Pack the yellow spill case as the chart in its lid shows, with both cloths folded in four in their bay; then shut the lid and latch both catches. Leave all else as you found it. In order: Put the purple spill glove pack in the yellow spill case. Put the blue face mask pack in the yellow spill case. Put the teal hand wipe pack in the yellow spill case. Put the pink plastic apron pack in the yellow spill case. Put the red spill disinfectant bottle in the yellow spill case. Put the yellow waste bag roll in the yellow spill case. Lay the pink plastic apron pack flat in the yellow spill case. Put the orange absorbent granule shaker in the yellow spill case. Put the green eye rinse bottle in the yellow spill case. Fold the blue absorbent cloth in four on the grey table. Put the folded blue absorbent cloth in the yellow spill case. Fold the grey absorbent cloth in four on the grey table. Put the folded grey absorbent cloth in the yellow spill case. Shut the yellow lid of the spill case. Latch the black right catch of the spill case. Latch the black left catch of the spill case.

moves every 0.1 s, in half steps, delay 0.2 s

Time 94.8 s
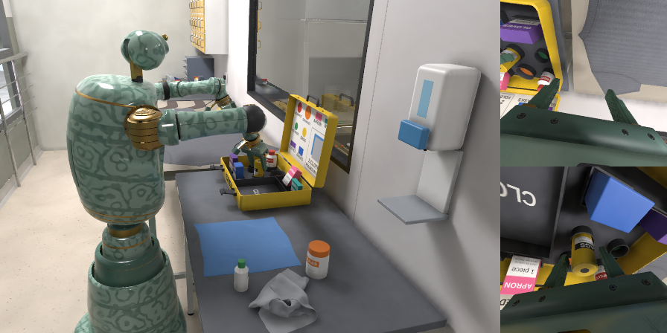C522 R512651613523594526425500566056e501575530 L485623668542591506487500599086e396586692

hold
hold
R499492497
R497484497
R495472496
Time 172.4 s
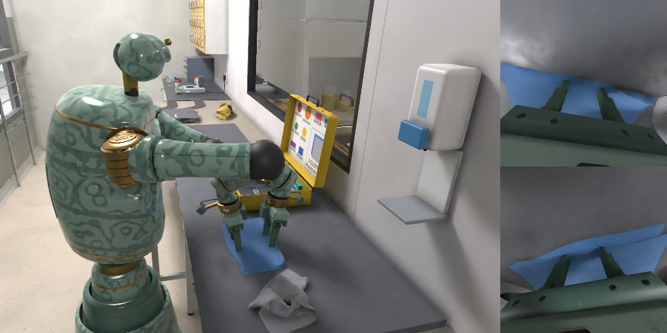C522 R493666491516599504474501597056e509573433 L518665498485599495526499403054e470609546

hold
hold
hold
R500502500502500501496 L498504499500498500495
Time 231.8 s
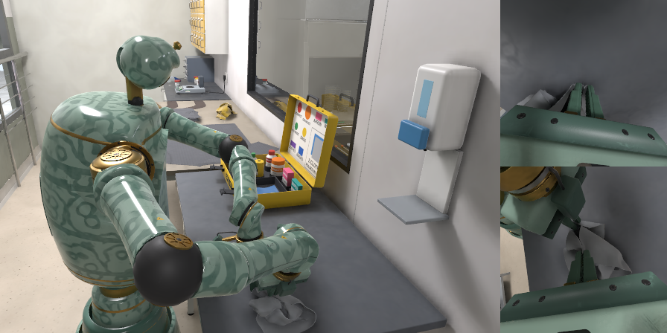C522 R516652423486588545595500530002e475579350 L508665442513599495538500592010e489596515

L498502499500500500504
hold
L499502502500500500495
hold
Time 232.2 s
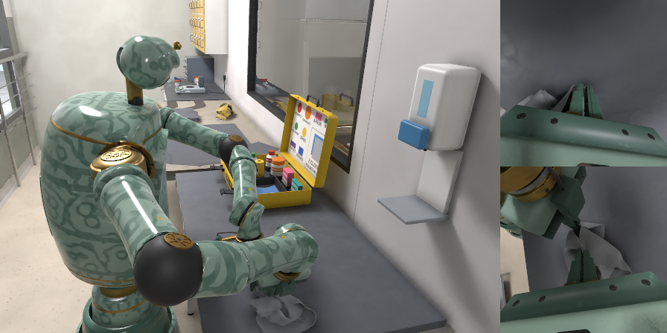C522 R516652423486588545595500530002e475579351 L508665442513599495538500592006e489596514

hold
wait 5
R500498500500500500509
hold
hold
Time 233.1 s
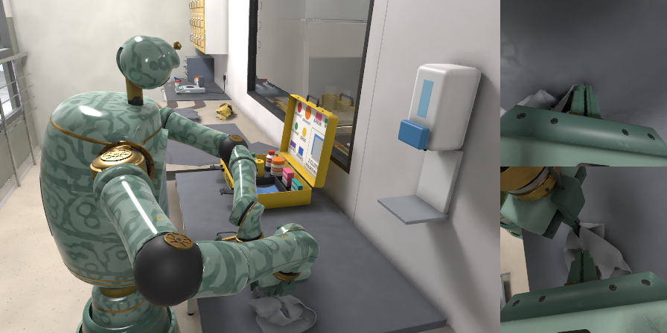C522 R516652423486588545595500530002e475579350 L508665442513599495538500592002e489596515

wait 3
L500500500
L500496500
L500488500
L497480501
L498476504498506499500
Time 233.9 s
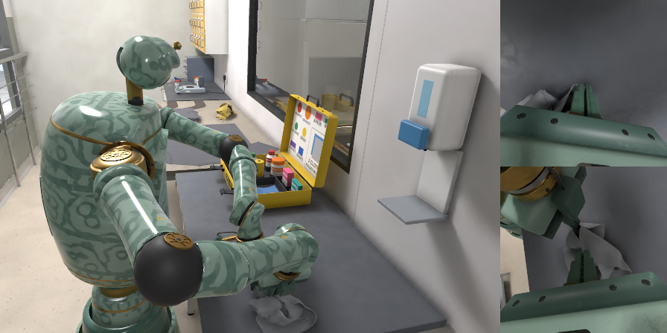C522 R516651423486588545595500530003e475579350 L508665442513599495538500592002e489596515

L502478505498512499500
L501482507497520497500
L502484510497526497500
L502486510497530497500
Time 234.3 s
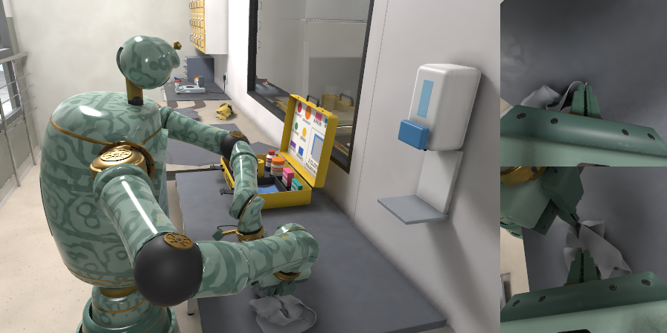C522 R516651423486588545595500530003e475579350 L508661443513599493542501591002e490593517

L502488512497532497500
L502486512495532496500
L502486512495532496500
L502488512496532494500
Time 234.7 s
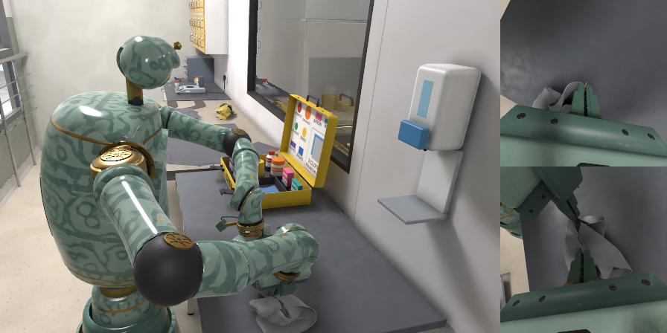C522 R516651423486588545595500530003e475579350 L508658445514598488561501579002e491593522

L502488512498530495500
L500488511497526497500
L499490513496522498500
L497492512498516499500
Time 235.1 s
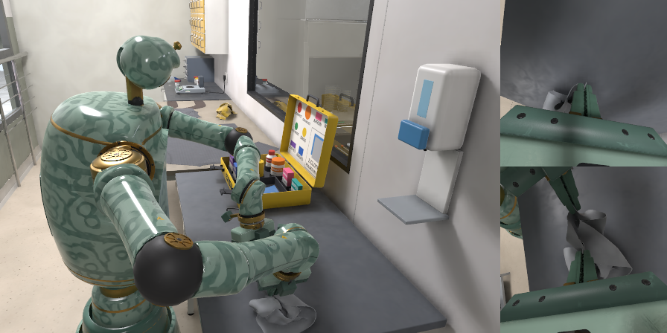C522 R516651423486588545595500530003e475579350 L509655447514597481578501562002e492594529

L497496512498510499500
L497498512501506498500
L496498514
L495500513500500500500
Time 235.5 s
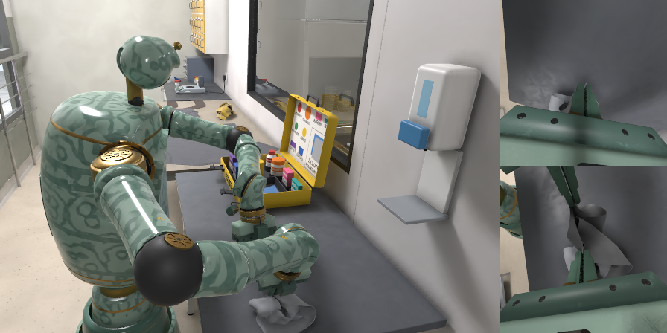C522 R516651423486588545595500530003e475579350 L509653450513597477585501552002e493594533

L496500514
L496500514
L495498513
L495500513
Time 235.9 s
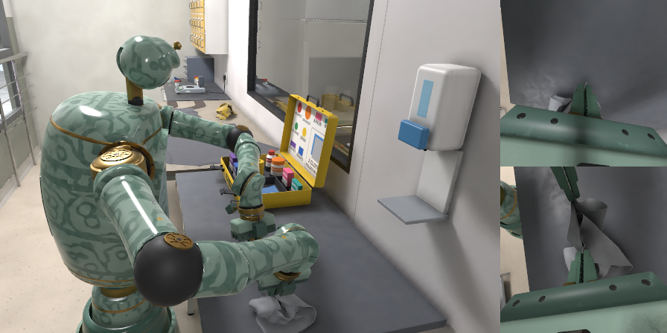C522 R516651423486588545595500530003e475579350 L508653453513597477586500551002e493594536

L496500514
L496500514
L495500513
L495500513
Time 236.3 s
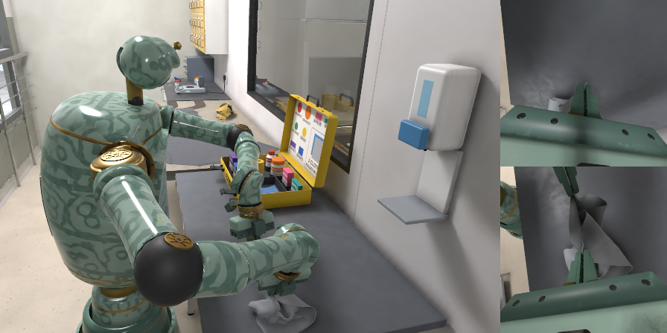C522 R516651424486588545595500530003e475579351 L507653455513596477586500551002e493594539

L497498512
L498498510
hold
L498500504
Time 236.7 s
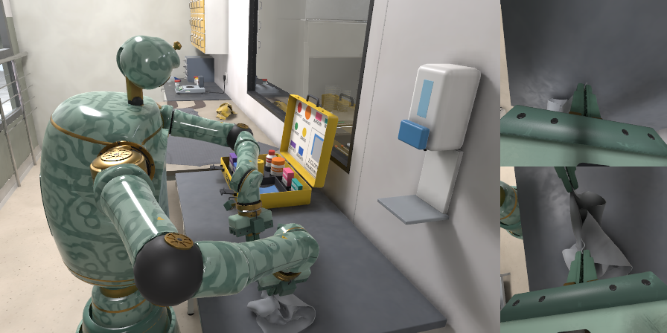C522 R516651424486588545595500530003e475579351 L507653457513596477586500551002e493594542

hold
hold
hold
hold
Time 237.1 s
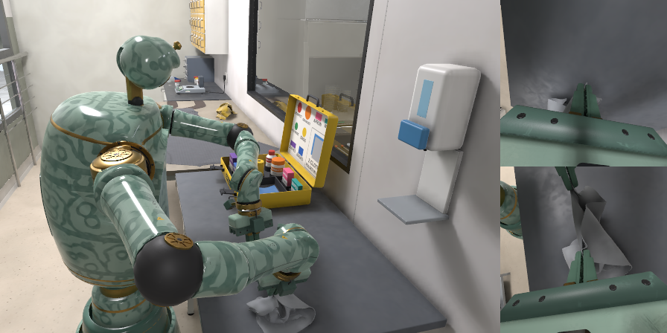C522 R516652424486588545595500530003e475579351 L507653458513596477586500551002e493594542

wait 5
L498500504
L497500507
L496500509
L498502510
L497502512
L496502514
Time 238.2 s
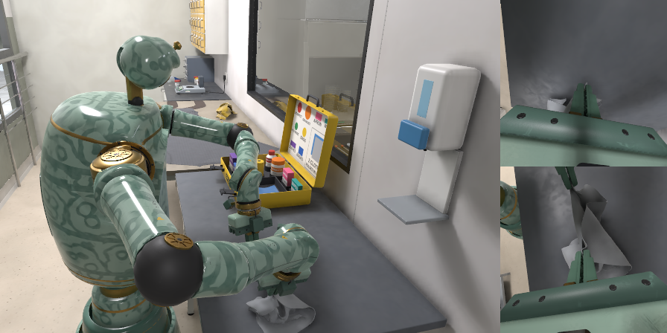C522 R516651424486588545595500530003e475579351 L506653459513596477586501551002e493594543

L496502514
L496502509
L496502509
L496502509
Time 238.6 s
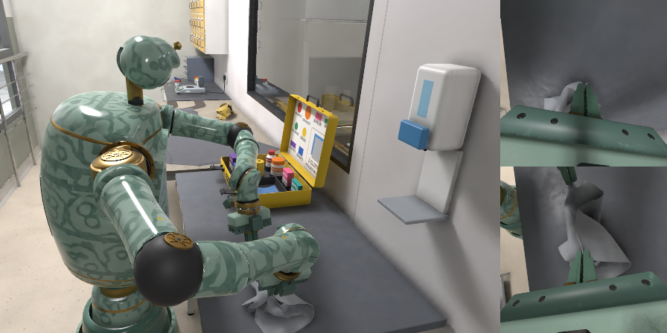C522 R516651423486588545595500530002e475579350 L506654461513597477586500551002e492594545

L497502507502502501500
L498500506
L498500504
hold
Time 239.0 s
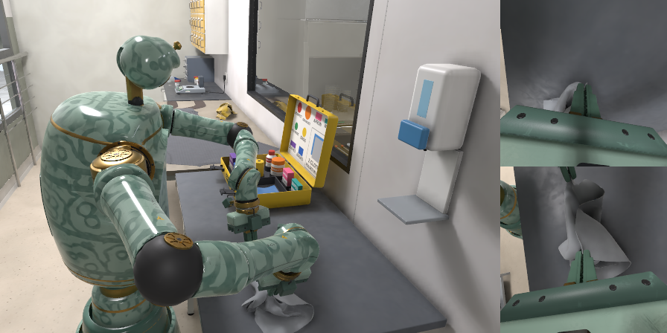C522 R516651423486588545595500530002e475579350 L505655463513597478586500551002e492594547

hold
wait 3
R499498502500500500490 L498496504
R500494504 L499492508498502499500
R501488507498500499500 L499486517498504499500
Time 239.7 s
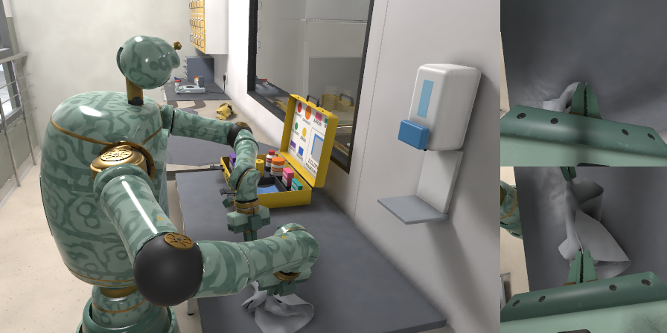C522 R516651423486588545595500530002e475579350 L505655464512597478586500550002e492594547

R502484510496500498500 L499480523500508500500e497496527
R503480514496500498500e512486507 L498476530500510500500
R505476515496502498500 L499474534500510500500
R505474515496502498500 L500472537501510498500
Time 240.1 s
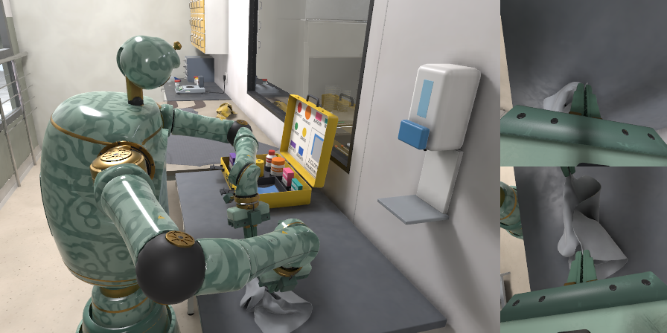C522 R517649425486589543595500530002e476579351 L505652467512597477588500548002e492593551

R504474517496502500500 L499472534500510500500
R506474518496502500500 L499472534500510500500
R506476518494500498500 L498474536502510501500
R506474518494500498500 L498472536502510501500
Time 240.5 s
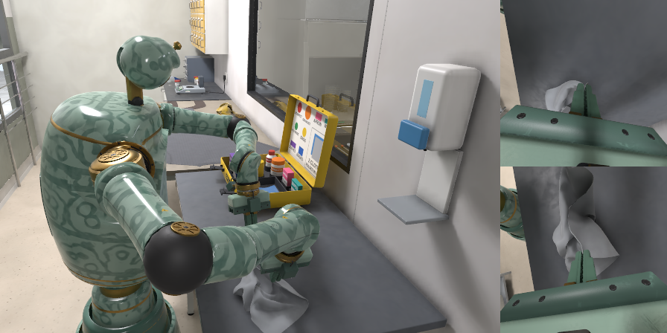C522 R518644428488590541596500529002e479576353 L505646475511596476591500541002e490590559

R506472516496502498500 L499472534500510500500
R508470516496502498500 L501472535500510500500
R509468519 L501470535500510500500
R511466520496500498500 L503468534500508500500
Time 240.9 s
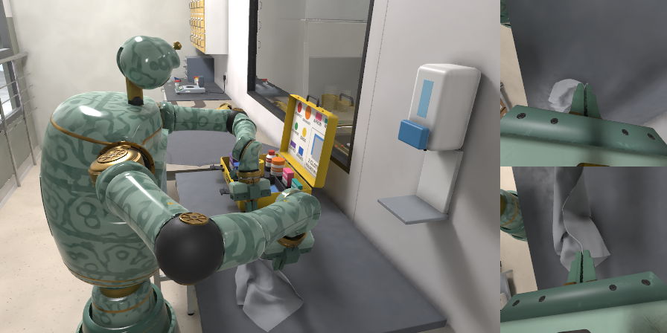C522 R519639432489592538596500528002e482573355 L504640482509596475594499534002e488586567

R514464519 L507466531500506500500
R516462520496500498500 L511462531500504500500
R516460520 L514460530
R517458522498500499500 L516460529
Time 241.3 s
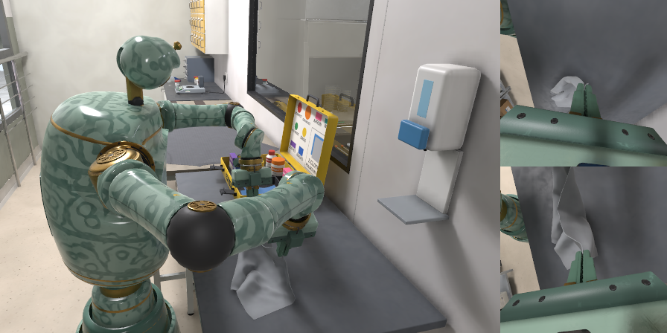C522 R522631436490593535596500528002e485570358 L505634489508596475596499528002e485582574

R515460521498500499500 L517458527
R516460520496502498500 L517458527
R517458520 L519456527
R517458520498500499500e517470527 L517456527e492486508
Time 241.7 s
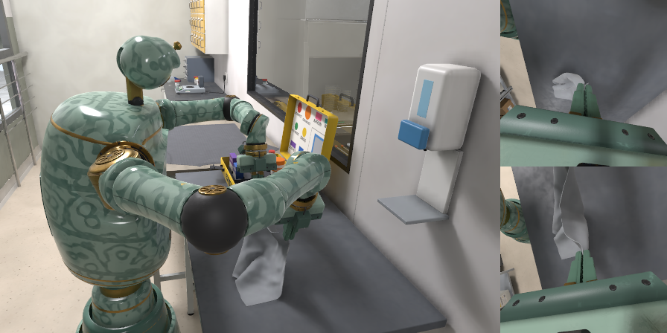C522 R526623440490594533596500528002e490566362 L509625496508596474596499527002e483577579

R517460520 L517456527e490480513
R515460521496500498500 L517458527
R516460520 L518458529
R517458520496500498500 L518456529
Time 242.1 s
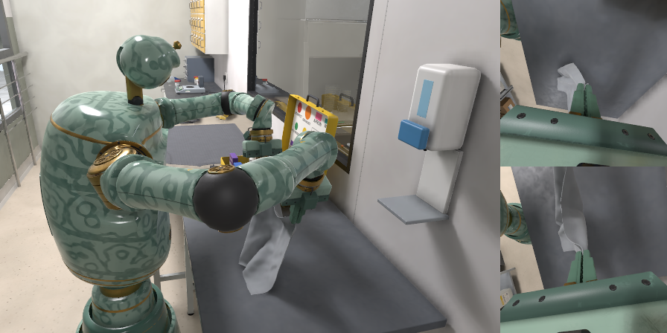C522 R529615444491594532596500527002e493560368 L512616501508596474596499527002e481572582

R517460522 L517456527
R517460522496500498500 L517458527
R516458520 L517458527
R516458520498500499500 L517456527
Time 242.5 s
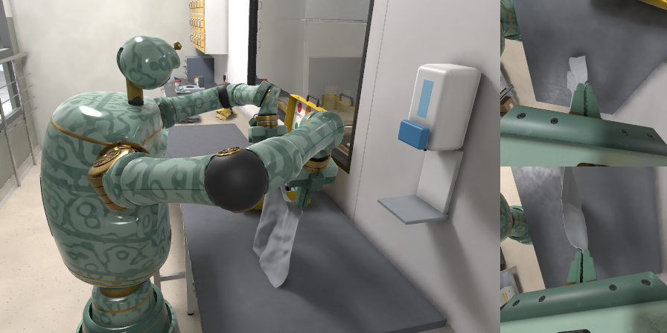C522 R533605449492595529596500527002e496555374 L517606508508596474596499527002e478567584

R517458520498500499500 L517456527
R516462520496500498500 L515458526
R516462520 L515460526
R515464517 L515460526
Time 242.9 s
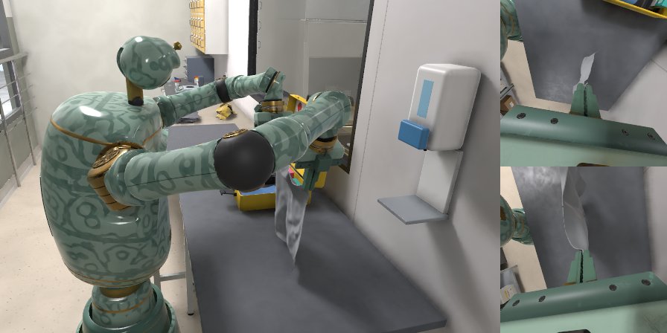C522 R537596454492596527596500527002e499550381 L521597514508596474596499527002e476562585

R512470514498500499500 L512466522
R507480509 L509476515
R504488506 L505488509
L501494503
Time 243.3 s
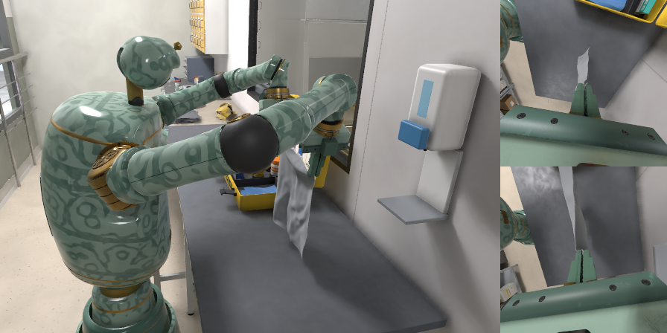C522 R541589458492596526596500527002e500546387 L524588519508596474596499527002e475558585

R500498500
hold
hold
hold
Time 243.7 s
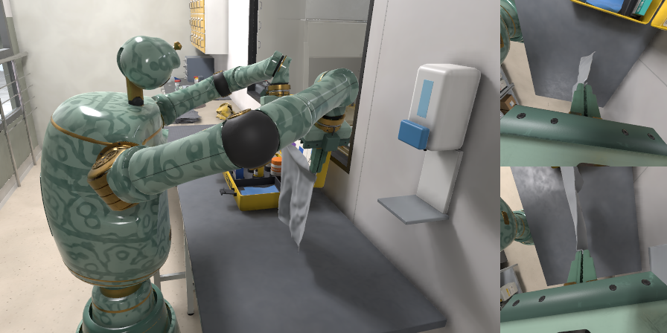C522 R541588459493596526596500528002e501545388 L525587520508596474596499527002e475557585

hold
hold
hold
hold
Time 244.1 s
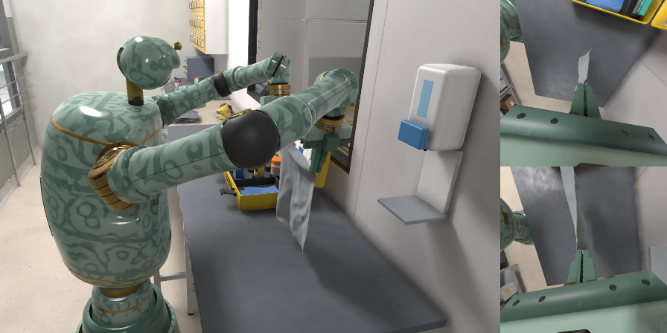C522 R541588459493596526596500527002e501545388 L525587520508596474596499527002e475557585

hold
hold
hold
hold
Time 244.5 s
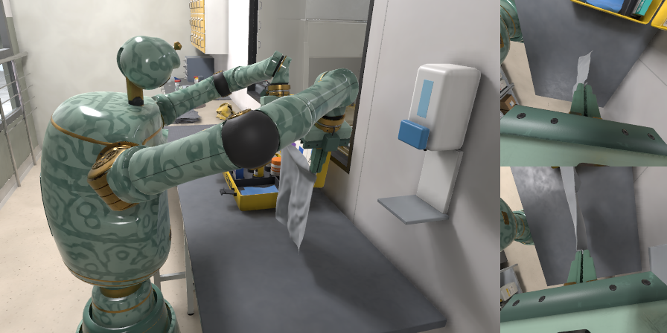C522 R541588459493596525596500527002e501545388 L525587520508596474596499527002e475557585

hold
hold
hold
hold
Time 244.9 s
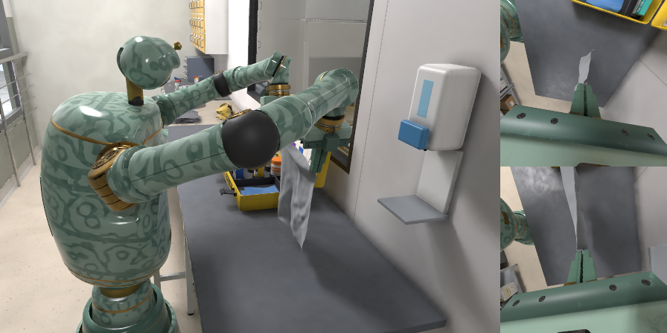C522 R541588459493596526596500527002e501545388 L525587520508596474596499527002e475557585

R498498499498500499500
hold
hold
hold
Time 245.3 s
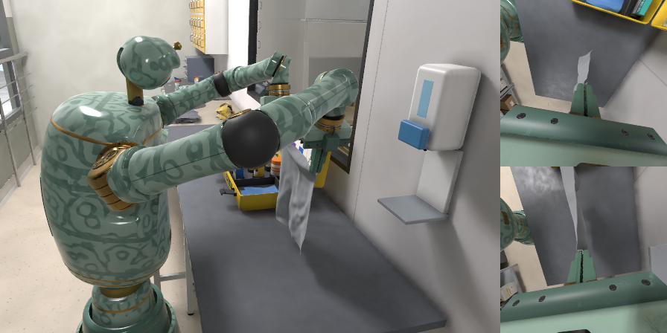C522 R541588458493597525596500527002e501545388 L525587520508596474596499527002e475557585

hold
hold
hold
hold
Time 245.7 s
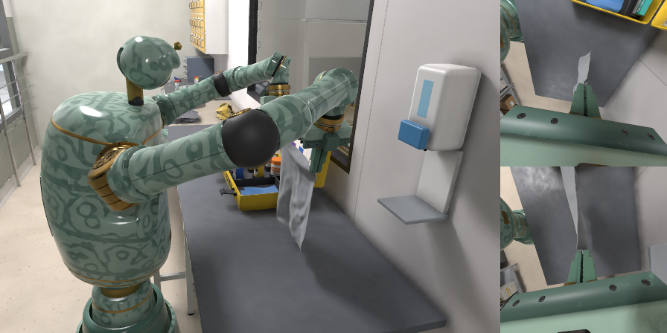C522 R541588458493597525596500527002e501545388 L525587520508596474596499527002e475557585

hold
R504500502 L502500501
R508500501 L507504503
R516502504 L515508506
R524504506 L523512507
